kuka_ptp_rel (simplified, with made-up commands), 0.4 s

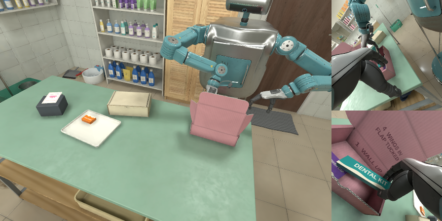R joints 99 20 -110 121 41 -92 102, 458 -73 883, 8 -20 -98, 100 4 7, 31, tips 15 23 124, 21 69 126, 4 70 125. L joints 28 69 -27 132 95 -60 -36, 350 194 913, 3 -14 -99, -17 98 -14, 82, tips 15 2 125, 21 -95 125, 5 -95 125. Torso joints 269. Base. Camera 1211 -10 1465, -73 -28 -63, -38 93 3

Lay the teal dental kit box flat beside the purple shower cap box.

R: PTP_REL {A1 -4.82, A2 2.06, A3 -0.87, A4 -5.59, A5 -10.53, A6 11.98, A7 4.75}
R: GRIP(16.6)
R: SET_thumb({thumb_x 1.0, thumb_y -0.3, thumb_z -0.3})
L: PTP_REL {A1 0.08, A2 0.01, A3 0.04, A4 0.05, A5 0.03, A6 -0.05, A7 0.08}
